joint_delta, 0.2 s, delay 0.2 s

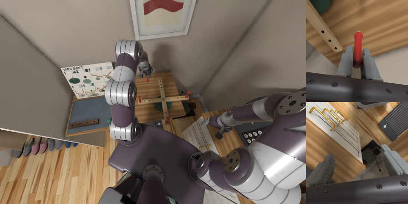R joints 10 2 31 127 3 19 -13, 325 -228 245, -1 1 -100, 0 100 1, 94. L joints 18 33 28 76 10 31 -31, 563 326 221, 21 -2 -98, 8 100 0, 21. Torso joints 819. Base. Camera 35 28 879, 43 20 -88, 42 -91 -1

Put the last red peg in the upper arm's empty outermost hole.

R500500500500501500499500 L427643438341544554413479 B500500500
